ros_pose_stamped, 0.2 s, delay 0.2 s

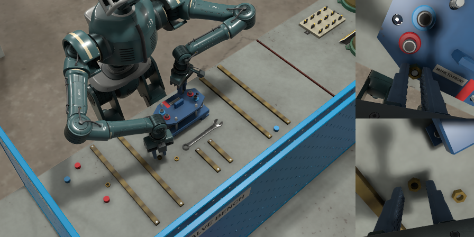R 401 -134 847, 0 0 -100, 29 96 0, 31. L 264 103 953, 0 0 -100, 27 -96 0, 17. Base. Camera 1197 -698 2364, -47 39 -80, 64 77 0
right_pose: {position: {x: 0.4005, y: -0.1342, z: 0.8474}, orientation: {x: -0.147, y: -0.989, z: -0.001, w: 0.001}}
right_gripper: {position: 0.0314}
left_pose: {position: {x: 0.2638, y: 0.1030, z: 0.9533}, orientation: {x: 0.990, y: 0.138, z: 0.001, w: 0.000}}
left_gripper: {position: 0.0168}
base: {forward: 0.0000, left: 0.0000, turn_left: 0.000}

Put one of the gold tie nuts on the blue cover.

right_pose: {position: {x: 0.4007, y: -0.1340, z: 0.8470}, orientation: {x: -0.147, y: -0.989, z: -0.001, w: 0.001}}
left_pose: {position: {x: 0.2648, y: 0.1040, z: 0.9492}, orientation: {x: 0.953, y: -0.303, z: 0.001, w: 0.000}}
left_gripper: {position: 0.0002}
